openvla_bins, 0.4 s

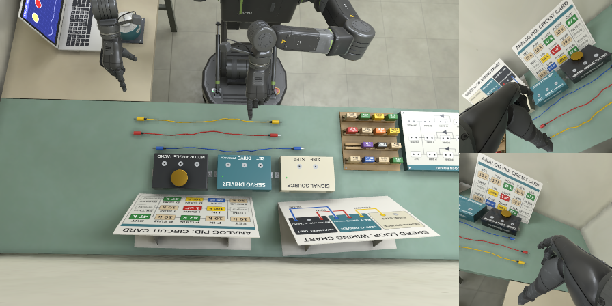R -341 -270 1129, 19 33 93, -22 93 -28, 72, tips 15 -12 123, 15 105 124, 6 44 75, -10 40 66, -21 39 59. L 68 -174 1082, -3 26 97, 1 -97 26, 72, tips 15 12 123, 15 -105 124, 6 -44 74, -10 -40 66, -21 -39 60. Base. Camera 2066, 3 -26 -97

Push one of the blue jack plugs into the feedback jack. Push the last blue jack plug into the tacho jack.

146 184 124 133 110 133 192 128 128 128 128 128 128 128 128 128 128 128 128 128 128 128 128 129 128 128 128 128 191 128 128 128 128 128 128 128 128 128 128 128 128 128 128 128 128 128 128
